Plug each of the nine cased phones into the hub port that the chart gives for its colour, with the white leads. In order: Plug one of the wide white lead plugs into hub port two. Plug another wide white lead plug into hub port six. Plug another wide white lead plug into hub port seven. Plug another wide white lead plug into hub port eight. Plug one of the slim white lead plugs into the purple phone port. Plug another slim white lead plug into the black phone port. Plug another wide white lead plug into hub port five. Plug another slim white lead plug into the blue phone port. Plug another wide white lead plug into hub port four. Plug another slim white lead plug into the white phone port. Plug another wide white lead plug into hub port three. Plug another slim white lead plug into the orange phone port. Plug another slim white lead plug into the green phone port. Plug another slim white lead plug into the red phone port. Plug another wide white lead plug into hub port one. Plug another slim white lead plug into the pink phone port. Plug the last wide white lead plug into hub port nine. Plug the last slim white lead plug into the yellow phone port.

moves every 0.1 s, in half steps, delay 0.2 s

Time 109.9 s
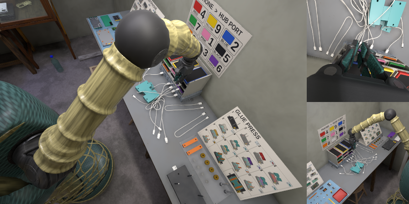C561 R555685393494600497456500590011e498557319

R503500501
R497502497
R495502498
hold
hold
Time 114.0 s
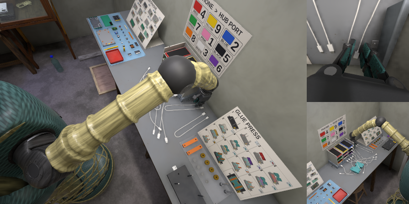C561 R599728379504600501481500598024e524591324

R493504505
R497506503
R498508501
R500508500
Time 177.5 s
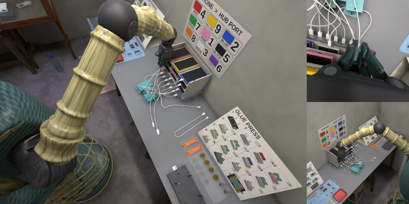C561 R533700438497600499456500590011e480573356

R504502505503502501500
R504500505505502502500
R504500505
R504498505
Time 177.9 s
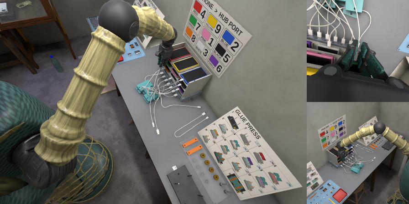C561 R533700438496600500457498590011e480574356

hold
R504498505499500498500
hold
R502498505
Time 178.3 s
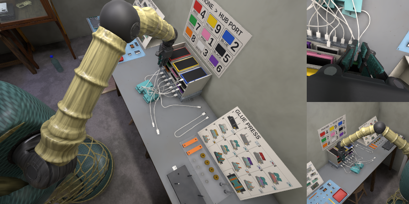C561 R533700438495600501458498590011e481573355

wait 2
R501498506
R501496508
hold
R500494511
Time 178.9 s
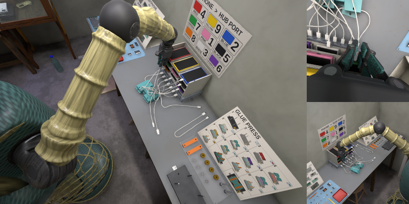C561 R533700438495600500458498591011e481574356

R500492511
R500490509
R502492505503500497500
R503494503502502495500
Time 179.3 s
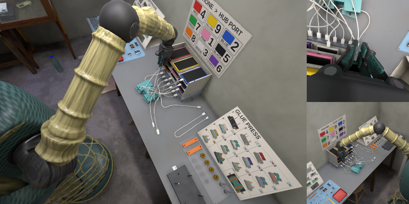C561 R532699438495600499458499591011e480574356

R498500501500500500500
hold
hold
hold
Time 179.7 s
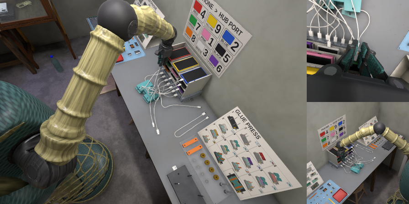C561 R532699438496600499459499591011e480574356

hold
hold
R501496502500496500500
R505496502499494498500
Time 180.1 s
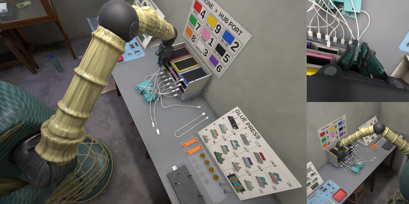C561 R532700438495600499459499591011e480574356

R508496503499494498500
R511496506
hold
R510498507
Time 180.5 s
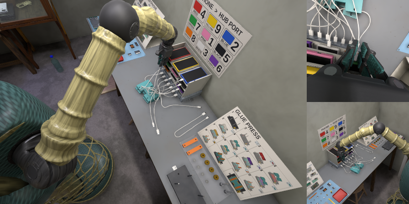C561 R533699438495600497457500590011e481575357

hold
hold
hold
R501498502
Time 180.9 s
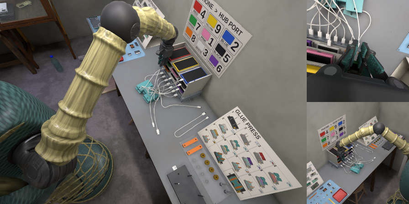C561 R533699438495600497456500590011e481575357

R496498500
R495498498
hold
hold
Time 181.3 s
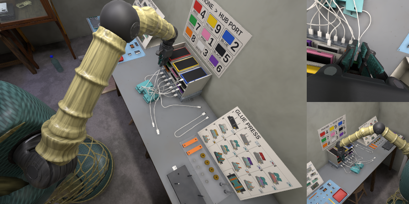C561 R533699438496600498456500590011e480574356

R497498499
hold
hold
hold
R498498501
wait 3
R499500498500500500510
hold
hold
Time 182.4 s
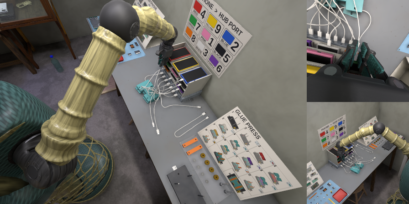C561 R533699438496600498456500590011e480574356

R500498500
R497494499
R484480494
R473464479
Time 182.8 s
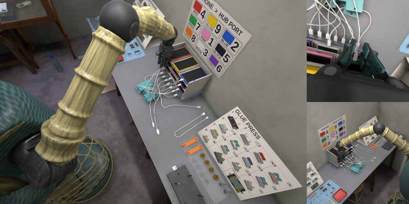C561 R533700438496600498456500590021e480574356

R476446450500504500500
R489436420500508500500
R513446396500512500500
R534460384498516501500
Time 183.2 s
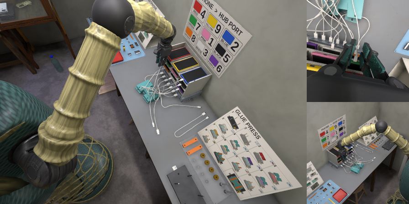C561 R529693433496600498457500590021e476567351

R544470380499516503500
R543474385499516503500
R538480398498514501500
R533486416497510499500
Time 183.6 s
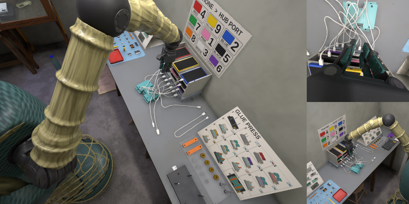C561 R535683410496600499467499594021e476553335

R525494437498508501500
R522500445498508501500
R528508433498510501500
R532514418498512501500
